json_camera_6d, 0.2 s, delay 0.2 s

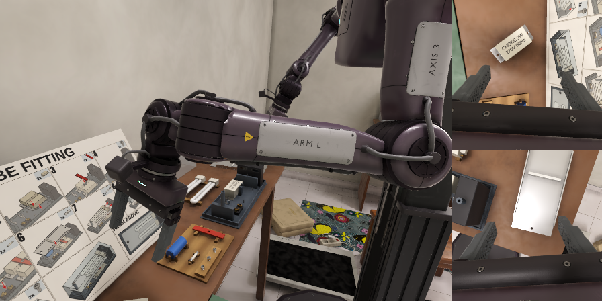R 154 -60 1032, -44 84 32, 2 -35 94, 84. L -155 149 442, -33 92 21, -83 -39 39, 96. Base. Camera 454, 2 -94 -35
{"right": {"position": [0.154, -0.060, 1.032], "rotation": [-0.899, -0.417, -0.137, 0.017, -0.346, 0.938], "gripper": 0.084}, "left": {"position": [-0.155, 0.149, 0.442], "rotation": [-0.442, 0.049, -0.896, -0.833, -0.392, 0.390], "gripper": 0.096}, "base": [0.000, 0.000, 0.000]}

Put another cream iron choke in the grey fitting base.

{"right": {"position": [0.153, -0.060, 1.032], "rotation": [-0.898, -0.417, -0.137, 0.017, -0.346, 0.938], "gripper": 0.084}, "left": {"position": [-0.167, 0.176, 0.448], "rotation": [-0.229, 0.067, -0.971, -0.954, -0.212, 0.210], "gripper": 0.096}, "base": [0.000, 0.000, 0.000]}
